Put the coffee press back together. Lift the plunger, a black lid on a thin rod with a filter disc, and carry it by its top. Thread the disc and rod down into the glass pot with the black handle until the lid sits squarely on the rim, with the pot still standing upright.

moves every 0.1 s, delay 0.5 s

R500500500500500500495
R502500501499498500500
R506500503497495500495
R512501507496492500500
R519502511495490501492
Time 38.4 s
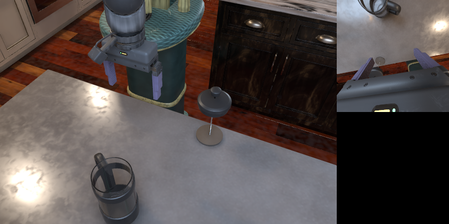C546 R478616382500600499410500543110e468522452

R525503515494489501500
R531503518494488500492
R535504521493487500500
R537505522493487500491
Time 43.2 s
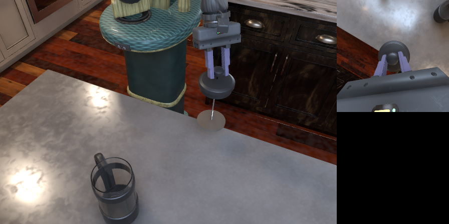C546 R530616402511593465405500470030e482514472

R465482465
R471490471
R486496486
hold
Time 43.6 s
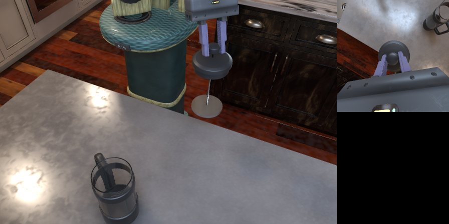C546 R522596394512593465405500470027e475512475

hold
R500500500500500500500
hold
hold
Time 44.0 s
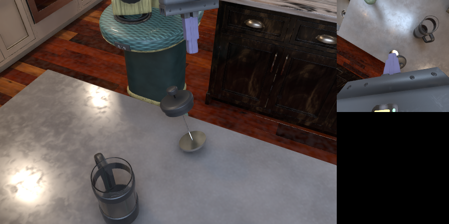C546 R509590381511593465405501470000e472513471

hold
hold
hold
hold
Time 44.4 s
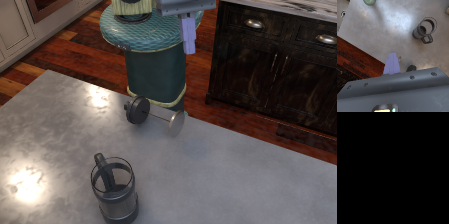C546 R509589381511593465405500470000e472513471

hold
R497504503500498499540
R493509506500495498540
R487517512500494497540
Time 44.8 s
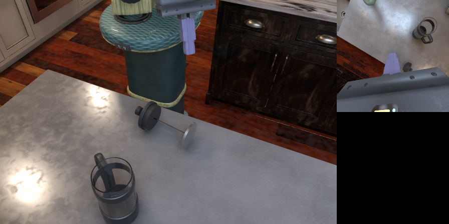C546 R509589381511593465405500470000e472513471

R483524516500493496531
R479530520500492495500
R475534522500491495500
R474536523501490495500
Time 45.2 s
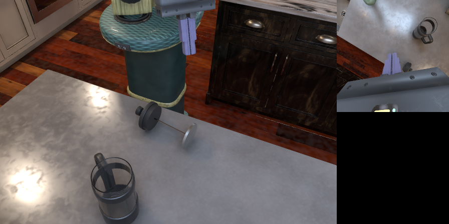C546 R509591382513593465405501468023e471513471

R474536523501489495500
R474536523500489495500
R474536523500489495500
R475536524500488495500
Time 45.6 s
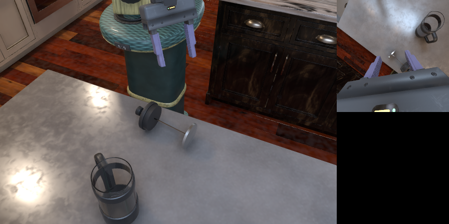C546 R501602389522592467410507458065e465512474

R475536524500488494500
R474535523500489494500
R474535523500489495500
R475536523500489495500
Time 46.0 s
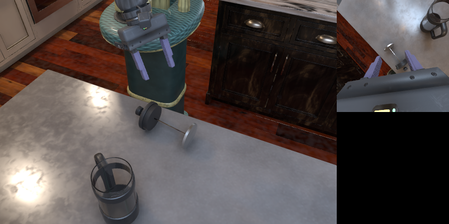C546 R489618399534590472418513444065e453513471

R477538523500490495500
R479541521500492496500
R484542519501492497500
R494540514501493497500
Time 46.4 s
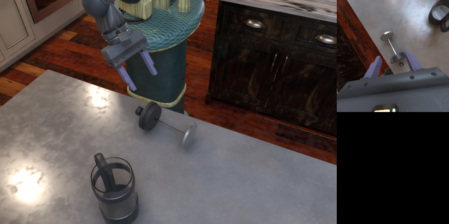C546 R478634409545586478430520431065e431522465

R502535509500495498500
R505526504500497499500
R505516501
R504507501
